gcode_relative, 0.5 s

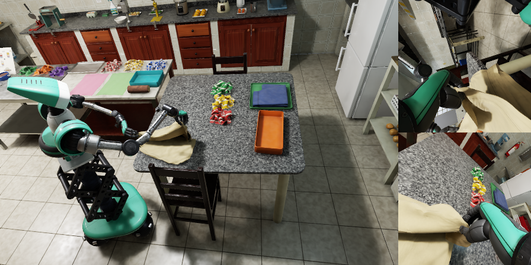R 656 -262 961, -1 -10 -100, 87 48 -5, 1, tips 16 43 122, 20 60 126, 3 59 126, -12 52 122, -27 53 109. L 398 -25 869, 61 -62 -49, 72 69 3, 0, tips 8 -53 118, 20 -49 123, 2 -63 128, -13 -50 121, -28 -52 109. Base. Camera 48 -1497 2109, 38 63 -68, 78 -61 -13

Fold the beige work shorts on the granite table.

T1 G91 G1 X-29.6 Y-30.7 Z-32.6 A-1.7 B3.2 C-0.5 S0.0
T2 G91 G1 X-8.6 Y-4.6 Z-11.0 A7.3 B-10.0 C-6.9 S0.0
